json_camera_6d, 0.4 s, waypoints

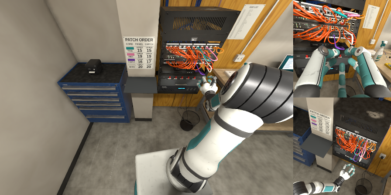R 445 -134 736, 22 -72 66, 66 61 44, 33, tips 0 -25 146, 23 -8 147, 15 20 147, -15 20 147, -23 -8 146. Base. Camera 1622, 0 -69 -73
{"arm": {"position": [0.445, -0.134, 0.736], "rotation": [0.716, -0.341, -0.609, 0.663, 0.606, 0.439], "gripper": 0.033, "thumb": [0.000, -0.025, 0.146], "index": [0.023, -0.008, 0.147], "middle": [0.015, 0.020, 0.147], "ring": [-0.015, 0.020, 0.147], "little": [-0.023, -0.008, 0.146]}, "base": [0.000, 0.000, 0.000]}

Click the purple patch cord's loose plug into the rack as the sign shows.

{"arm": {"position": [0.505, -0.137, 0.778], "rotation": [0.886, -0.378, -0.269, 0.450, 0.557, 0.698], "gripper": 0.034, "thumb": [0.000, -0.025, 0.147], "index": [0.024, -0.008, 0.146], "middle": [0.015, 0.020, 0.146], "ring": [-0.015, 0.021, 0.146], "little": [-0.024, -0.007, 0.146]}, "base": [0.000, 0.000, 0.000]}
